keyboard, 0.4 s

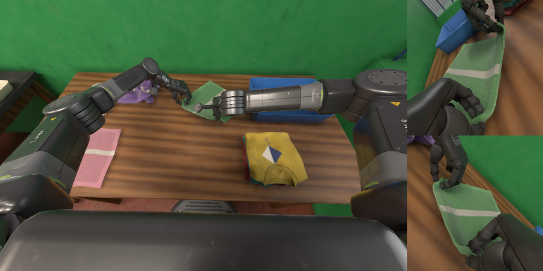R 58 507 388, 0 100 0, -12 0 99, 0, tips 15 36 125, 24 49 125, 5 53 126, -10 43 56, -22 42 51. L -104 548 511, 7 100 1, -99 7 -12, 13, tips 15 -31 124, 24 -60 126, 6 -59 126, -10 -40 66, -21 -39 59. Base. Camera 565, 0 87 50, 100 0 0

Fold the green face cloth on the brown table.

R> x1 L> x13 thumb 0 -6 0 index 0 7 0 middle 0 8 0
